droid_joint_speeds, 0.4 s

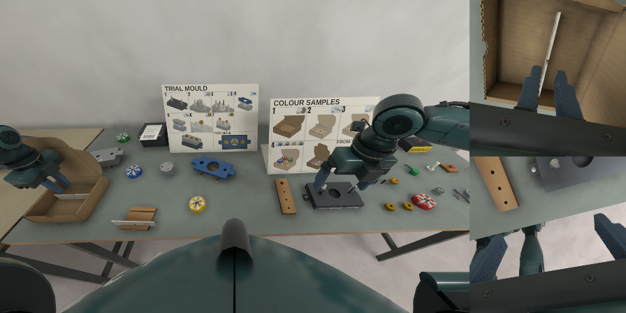R joints 105 72 -105 128 93 -87 56, 347 -282 178, -1 -1 -100, -1 -100 1, 110. L joints -50 109 17 77 112 -60 83, 404 579 84, 1 1 -100, 100 2 1, 18. Torso joints 404. Base. Head 0 46. Camera 110 0 533, 70 0 -72, 0 -100 0

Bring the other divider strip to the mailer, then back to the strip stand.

[0.00, 0.00, 0.00, 0.00, 0.00, 0.00, 0.00, 0.00, 1.15, -0.89, -0.06, 0.71, -1.02, -0.95, 0.45, 0.80, 0.001, 0.000, 0.000, 0.000, 0.00, 0.00]
